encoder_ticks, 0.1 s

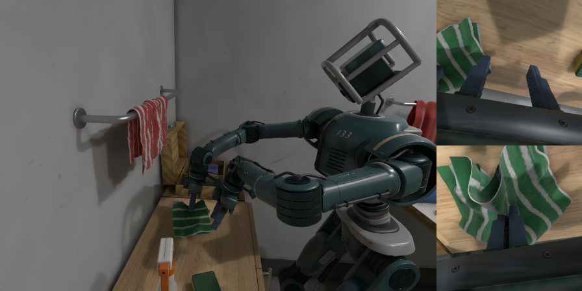R joints 81 16 -92 67 76 -77 54, 585 -70 70, 17 0 -99, 1 100 0, 3. L joints 86 24 -98 102 62 -78 84, 498 55 96, 38 1 -92, -2 100 0, 51. Torso joints 389. Base. Camera 513 781 585, -2 -95 -30, -100 1 3
2975,2225,1005,2811,2912,1170,2662,3,3030,2326,928,3211,2751,1163,3004,51,389,0,0,2048

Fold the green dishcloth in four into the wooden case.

2996,2230,990,2824,2932,1169,2669,0,3030,2326,928,3211,2751,1163,3005,51,390,0,0,2048
